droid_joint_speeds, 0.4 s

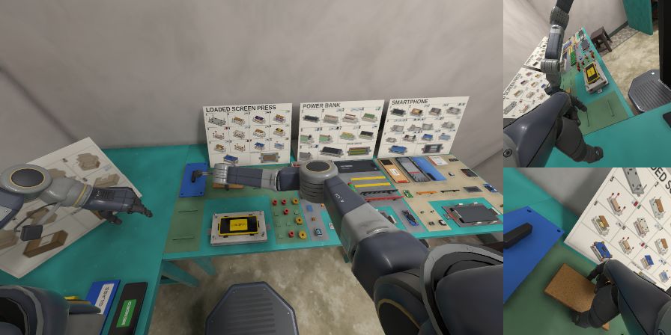R joints -6 66 -95 53 33 -62 85, 594 65 15, 2 0 -100, 99 -11 2, 43, tips 15 6 125, 15 85 126, 6 43 71, -10 40 62, -21 39 56. L joints 90 80 -92 96 116 -80 -78, 363 341 169, 0 -1 -100, -17 99 -1, 51, tips 15 -2 124, 15 -92 126, 6 -44 74, -10 -40 66, -21 -39 59. Torso joints 611. Base. Camera 111 -4 667, 65 -6 -76, -8 -100 0

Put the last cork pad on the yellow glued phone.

[0.15, 0.12, -0.05, 0.38, 0.05, -0.22, 0.07, 0.71, 0.000, 0.002, -0.001, 0.001, -0.002, -0.001, 0.001, 0.000, -0.009, 0.000, 0.001, -0.008, -0.001, 0.000, -0.006, 0.00, 0.00, 0.00, 0.00, 0.00, 0.00, 0.00, 0.47, 0.000, 0.000, 0.000, 0.000, 0.000, 0.000, 0.000, 0.000, 0.000, 0.000, 0.000, 0.000, 0.000, 0.000, 0.000, 0.001, 0.000, 0.000, 0.000]
